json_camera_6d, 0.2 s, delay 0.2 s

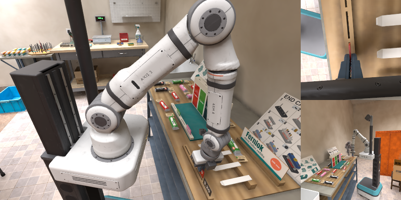R 219 296 708, -3 74 67, 98 -10 15, 2. Base. Camera 1491, -1 -86 -51
{"arm": {"position": [0.219, 0.296, 0.708], "rotation": [-0.181, -0.663, 0.726, 0.983, -0.100, 0.153], "gripper": 0.002}, "base": [0.000, 0.000, 0.000]}

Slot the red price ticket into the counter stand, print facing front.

{"arm": {"position": [0.213, 0.217, 0.727], "rotation": [-0.181, -0.664, 0.726, 0.983, -0.100, 0.153], "gripper": 0.000}, "base": [0.000, 0.000, 0.000]}
